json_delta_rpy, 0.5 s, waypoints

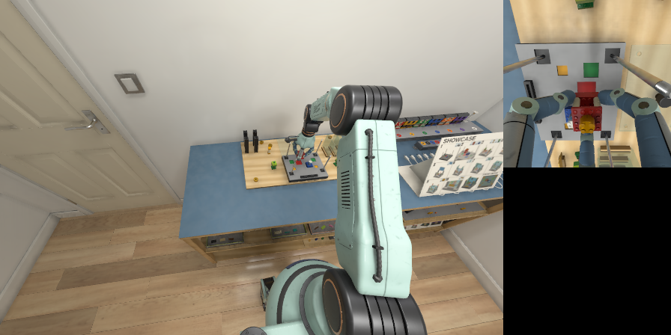R 588 -129 98, -1 1 -100, 86 -52 -1, 32, tips 0 -25 146, 21 12 146, -20 11 146. Base. Head -7 53. Camera 42 201 764, 60 -8 -80, -13 -99 0

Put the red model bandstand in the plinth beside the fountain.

{"arm": {"position": {"x": -0.5, "y": 0.4, "z": -33.9}, "rotation": {"roll": -0.1, "pitch": -0.3, "yaw": 0.0}, "grip": 0.12, "thumb": {"thumb_x": 0.0, "thumb_y": 12.4, "thumb_z": -5.0}, "index": {"index_x": -16.0, "index_y": -11.0, "index_z": -8.0}, "middle": {"middle_x": 14.0, "middle_y": -9.0, "middle_z": -7.0}}, "base": {"forward": -0.1, "left": -0.2, "turn_left": 0.0}}
